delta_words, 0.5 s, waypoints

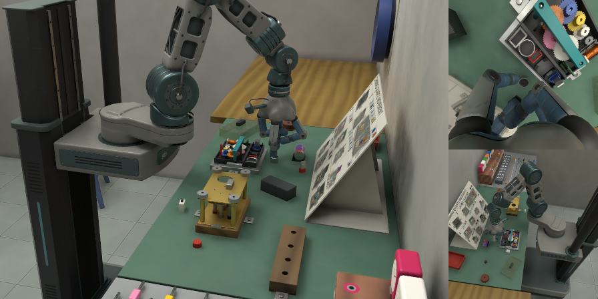R 155 573 1329, -1 100 0, 22 0 97, 32, tips 0 -24 158, -23 0 98, 0 26 158, -21 0 124. Base. Camera 617, 1 40 92, 100 -2 0

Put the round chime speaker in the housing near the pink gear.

R right 1 down 23 away 2 tipaway 0 open 1t500499500i500500500m500500500r500500500 B500500500
